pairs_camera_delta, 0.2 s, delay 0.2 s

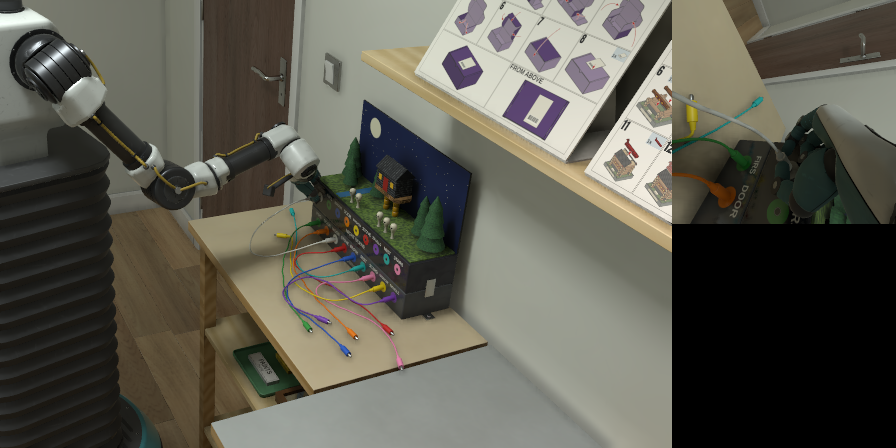R -57 -63 2145, 43 63 64, -46 -45 76, 1, tips 17 35 107, 19 57 108, 6 45 63, -10 43 56, -22 42 51. Base. Camera 1067, 8 -88 -47

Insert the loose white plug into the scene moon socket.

position x=+6 y=-1 z=+2 rotation rx=+0.1 ry=+1.0 rz=+0.1 grip=-1 thumb thumb_x=+6 thumb_y=+30 thumb_z=-23 index index_x=+7 index_y=-27 index_z=-24 middle middle_x=+0 middle_y=+0 middle_z=+0 ring ring_x=+0 ring_y=+0 ring_z=+0 little little_x=+0 little_y=+0 little_z=+0 | base forward=+0 left=+0 turn_left=+0.0
